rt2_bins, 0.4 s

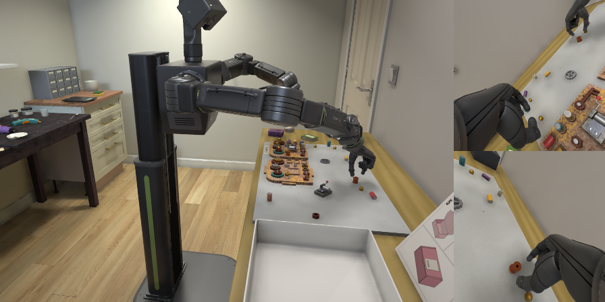R 634 -63 875, 0 0 -100, 86 50 0, 19, tips 13 18 105, 12 62 106, 5 36 62, -8 34 56, -18 33 49. L 481 282 949, 0 0 -100, -99 17 0, 6, tips 15 -26 90, 15 -53 91, 5 -36 62, -9 -34 55, -19 -34 49. Base. Camera 348 -1101 1314, -15 93 -35, 99 16 0

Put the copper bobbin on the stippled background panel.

0 128 128 128 128 128 128 195 128 128 128 128 128 128 128 128 128 128 128 128 129 128 129 128 128 128 128 128 128 237 128 128 128 128 128 128 128 128 128 128 128 128 128 128 128 128 128 128
